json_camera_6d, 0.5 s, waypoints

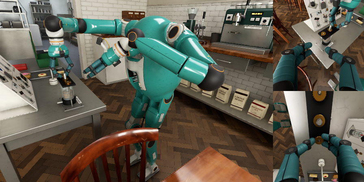R -375 -87 793, -3 90 44, -78 25 -57, 15, tips 0 -17 145, 12 16 146, -12 15 146. L -194 -83 657, -81 47 35, 12 -44 89, 34, tips 0 26 146, 12 -25 147, -12 -25 147. Base. Camera 1268, 3 -90 -43
{"right": {"position": [-0.375, -0.087, 0.793], "rotation": [0.622, 0.357, -0.697, -0.783, 0.253, -0.569], "gripper": 0.015, "thumb": [0.000, -0.017, 0.145], "index": [0.012, 0.016, 0.146], "middle": [-0.012, 0.015, 0.146]}, "left": {"position": [-0.194, -0.083, 0.657], "rotation": [-0.574, -0.764, -0.295, 0.124, -0.437, 0.891], "gripper": 0.034, "thumb": [0.000, 0.026, 0.146], "index": [0.012, -0.025, 0.147], "middle": [-0.012, -0.025, 0.147]}, "base": [0.000, 0.000, 0.000]}

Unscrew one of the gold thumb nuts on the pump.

{"right": {"position": [-0.376, -0.088, 0.793], "rotation": [0.984, 0.098, -0.146, -0.174, 0.421, -0.890], "gripper": 0.022, "thumb": [0.000, -0.021, 0.145], "index": [0.012, 0.020, 0.146], "middle": [-0.012, 0.020, 0.146]}, "left": {"position": [-0.194, -0.083, 0.657], "rotation": [-0.574, -0.764, -0.295, 0.124, -0.437, 0.891], "gripper": 0.034, "thumb": [0.000, 0.026, 0.146], "index": [0.012, -0.025, 0.147], "middle": [-0.012, -0.025, 0.147]}, "base": [0.000, 0.000, 0.000]}
